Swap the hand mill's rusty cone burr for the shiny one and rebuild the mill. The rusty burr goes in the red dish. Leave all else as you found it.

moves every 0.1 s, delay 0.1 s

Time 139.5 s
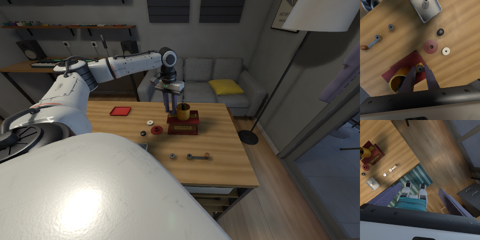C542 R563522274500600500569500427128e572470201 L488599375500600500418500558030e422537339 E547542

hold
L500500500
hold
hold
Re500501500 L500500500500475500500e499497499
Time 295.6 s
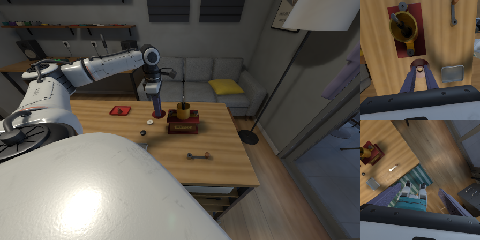C542 R563521274500600500569500427128e573470201 L476591370500600500500500400027e414537334 E547542

L530457506e534491518
L531457506e537486517
L534460506
L536467506500501500500
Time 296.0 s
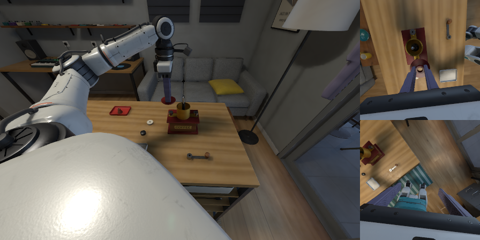C542 R563520274500600500569500427128e573470201 L490572373500600500500500400027e430532342 E547542

L535486506e533486508
L530508505e521492504
L517526504
L505535502
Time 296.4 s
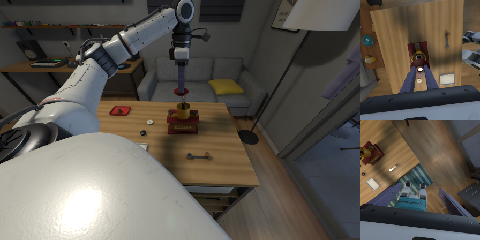C542 R563521274500600500569500427128e572470201 L504569375499600500500500400027e441529345 E547542

L500532500
L500523499
L500512500
hold
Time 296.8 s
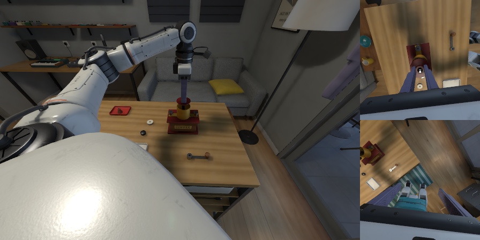C542 R563520274500600500569500427128e573470201 L504581375500600500500500400027e438533345 E547542

L500500500
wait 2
L500501500
L500503500
L500505500
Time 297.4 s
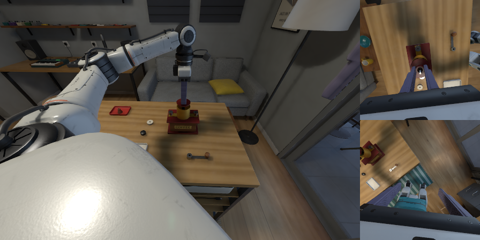C542 R563521274500600500569500427128e573470201 L504582375500600500500500400027e438533345 E547542

L500505500
L500505500
L500505500
L500505500
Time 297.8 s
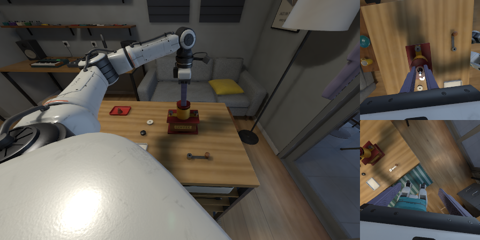C542 R563520274500600500569500427128e573470201 L504585375500600500500500400027e438534345 E547542

L500505500
L500505500
L499505500
L499503500
